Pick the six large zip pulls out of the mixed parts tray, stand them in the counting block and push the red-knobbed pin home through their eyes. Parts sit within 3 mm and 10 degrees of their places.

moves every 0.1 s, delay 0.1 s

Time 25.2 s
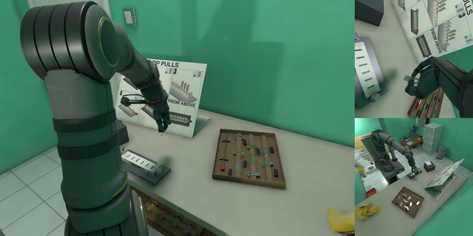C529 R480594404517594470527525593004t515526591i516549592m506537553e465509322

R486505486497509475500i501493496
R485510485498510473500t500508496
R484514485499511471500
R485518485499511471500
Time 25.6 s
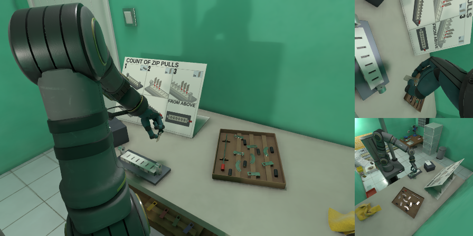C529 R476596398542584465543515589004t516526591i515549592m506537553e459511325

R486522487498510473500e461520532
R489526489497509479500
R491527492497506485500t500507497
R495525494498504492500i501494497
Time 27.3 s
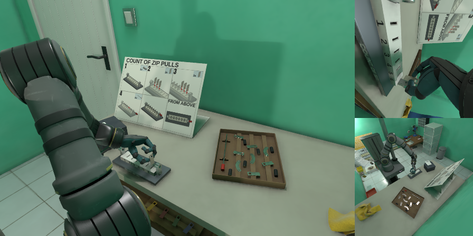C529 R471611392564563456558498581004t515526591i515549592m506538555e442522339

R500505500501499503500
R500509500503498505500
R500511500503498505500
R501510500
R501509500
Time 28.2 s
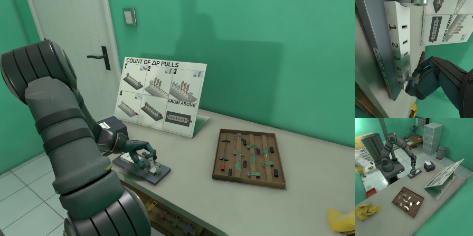C529 R470616392562567459557498582004t515526591i515549592m506538555e442523340

hold
Rt500504499i500496498
hold
R501499499t500504498m500500501
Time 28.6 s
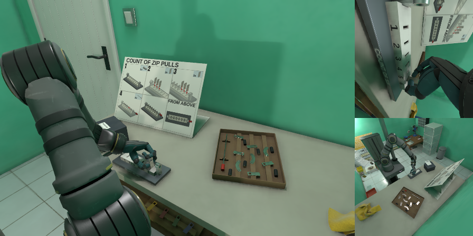C529 R470617392562567459557498582004t515526591i515549592m506538554e442523340

R501498500
R500497500t501504498
R500498501
hold
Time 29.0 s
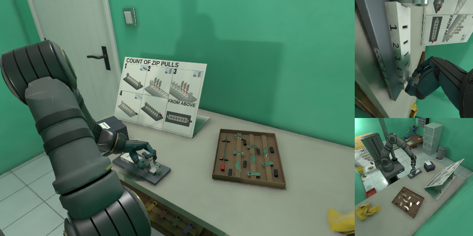C529 R470616392562567459557498582004t515526591i515549592m506537555e442522340

hold
hold
R500499500
R500500500
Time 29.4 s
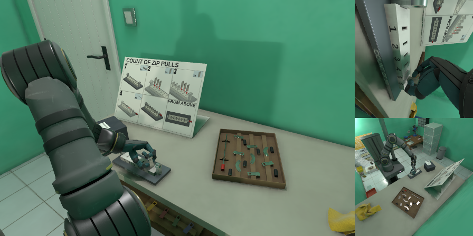C529 R470616392562567459557498582004t516526591i515549592m506538555e442522340

R500501500
R501503500
R501504500
R501505500
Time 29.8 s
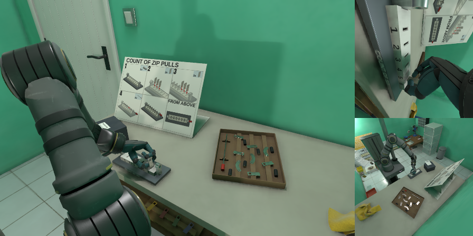C529 R470617393562567459557498582005t516526591i515549592m506538555e441523340

hold
hold
hold
hold
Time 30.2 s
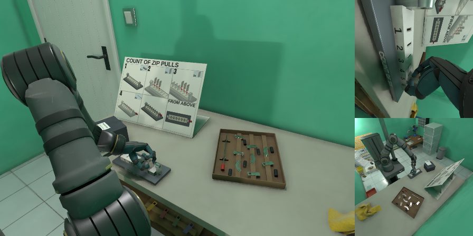C529 R470618393562567459557498582005t516526591i515549592m506538555e441523341

R501499500
hold
hold
R501499500t500502499i501498499
Rt499500500i500499500
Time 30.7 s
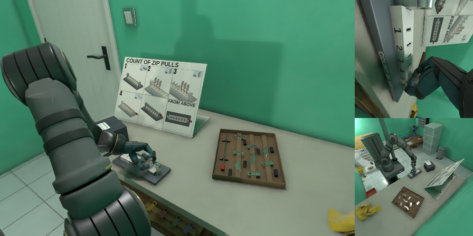C529 R470618393562567459557498582005t516526591i515549592m506538555e441523341

Rt500499500i500501500
Rt500498500i499502500
Rt500497500i499503500
Rt499495500i499507500m500499503
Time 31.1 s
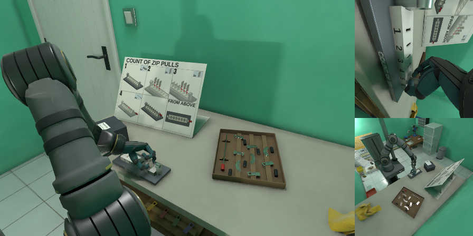C529 R470617393562567459557498582006t515525591i515550592m506538555e441523341

Rt499498500m500499504
Rm500500505
Rm500500505
hold
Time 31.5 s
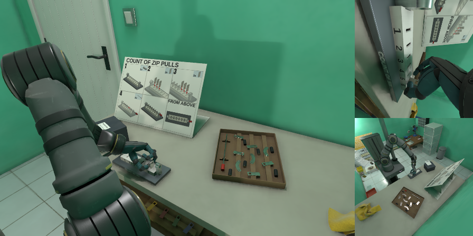C529 R470617393562567459557498582011t515522591i514556592m506537558e441523341

hold
R501499499
R501496500
R501493500
R500488501
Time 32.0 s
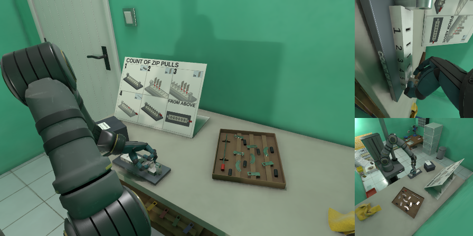C529 R470617393562567459556498583011t514522591i514556592m506537562e442523340

R500484501
R499484501
R499489501
R500494501
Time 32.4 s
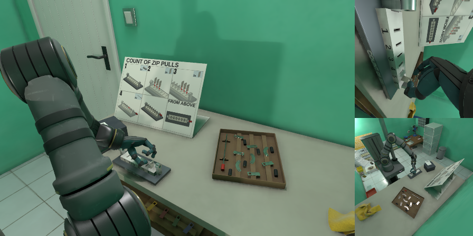C529 R469612393561567459556498583011t514522591i514556592m506537562e443520338

hold
R501499500
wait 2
R507488501
R514476503500500502500
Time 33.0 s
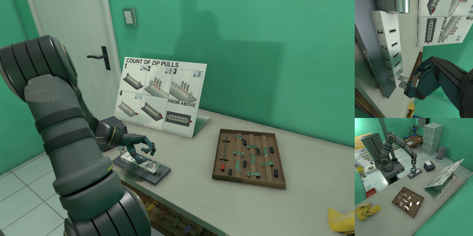C529 R469611393562567459556498583011t514522591i514556592m506537562e444520337

R528464508502498507500
R541460512504497513500
R551463514503497519500
R555471514500499522500
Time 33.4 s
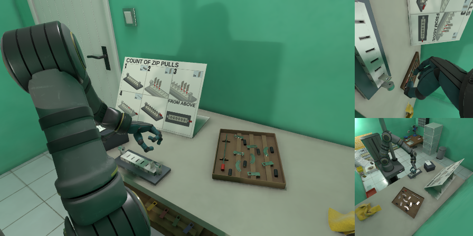C529 R477600396557573461555502584011t514522591i514556592m506537562e452514331

R552481513498501524500
R547487511497503523500
R545492510497504523500
R545494510497504523500
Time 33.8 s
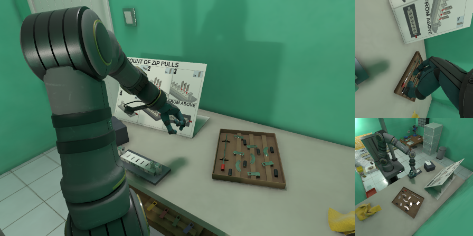C529 R495592402533585459553520583011t514522591i514556592m506537562e463511328

R549496511500503523500
R552498512503503524500
R558499514509500523500
R561500516515497521500
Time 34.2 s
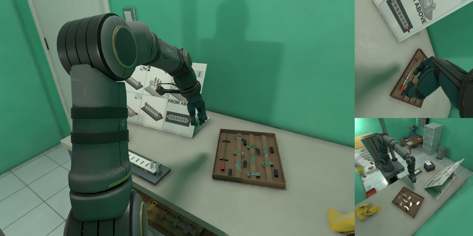C529 R513591407501590456547539579011t514522591i514556592m506537562e473516339

R559502515520493516500
R553504513523490511500
R546507510524488508500
R542510508524486507500
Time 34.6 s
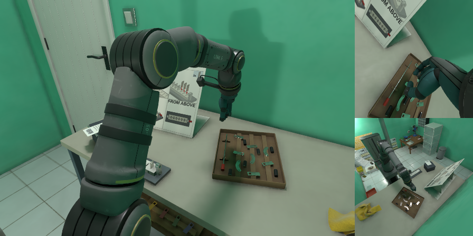C529 R533592415484596477532527591011t514522591i514556592m506537562e488522342

R541519506523485507500
R540528504521484508500
R536538501516486510500
R530544500511488511500
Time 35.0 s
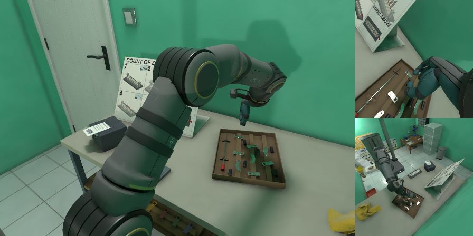C529 R548599418476597499512504599011t514522591i514556592m506537562e506533342

R522544500506493508500
R516539500502496505500
R509530501
R505523501
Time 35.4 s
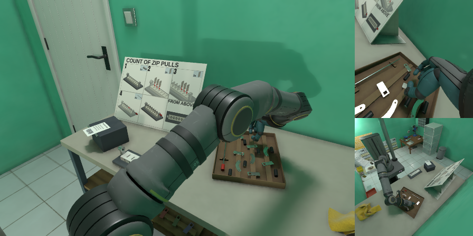C529 R556614419466594502503498600011t514522591i514556592m506537562e516550345

R502513501
hold
R500501500
hold
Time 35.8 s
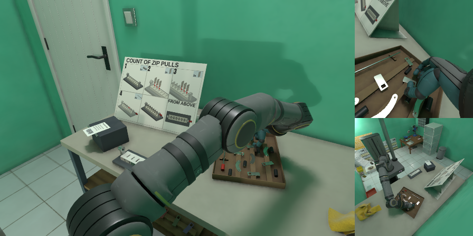C529 R557619419466594502502498600011t514522591i514556592m506537562e517553345

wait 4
R499499500
hold
hold
hold
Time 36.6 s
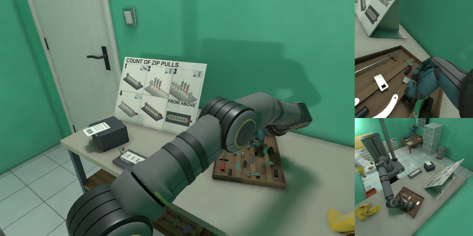C529 R557619419466594502502498600011t514522591i514556592m506537562e517552345

R499506500501501500500
R499512500
R499513500
R500509500
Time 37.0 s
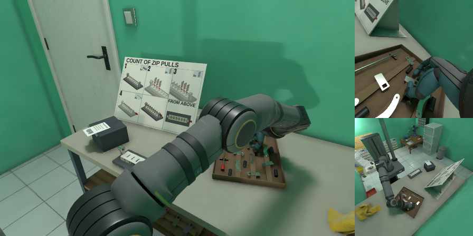C529 R556622419466594503503498600011t514522591i514556592m506537562e517552345

R500504500
hold
hold
Rt500505500i501494500
hold
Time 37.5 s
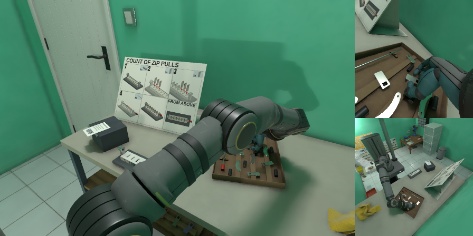C529 R556623419466594504503497600011t515523591i514556592m506537562e517553345

hold
Ri501495499
hold
Rt500498500i500499499
